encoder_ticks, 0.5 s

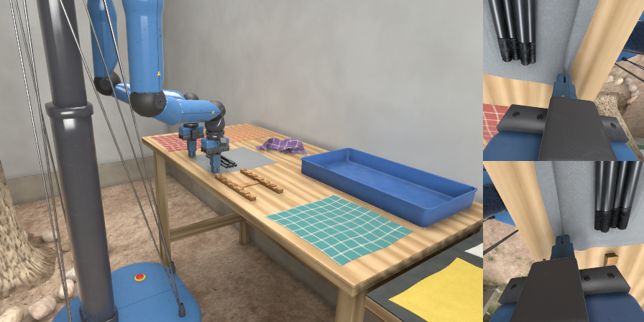R joints -24 -10 92 0 -82 -66, 337 -99 13, 0 0 -100, 100 0 0, 2. L joints -21 -10 93 0 -82 -69, 342 115 13, 0 0 -100, -100 1 0, 2. Torso joints 815. Base. Camera -265 -1200 478, 52 79 -32, 84 -54 1
1770,1934,3099,2048,1111,1299,2,1809,1929,3103,2048,1112,1260,2,815,0,0,2048

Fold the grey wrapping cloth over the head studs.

1776,1939,3109,2052,1087,1293,0,1811,1935,3112,2047,1086,1258,0,815,0,0,2048
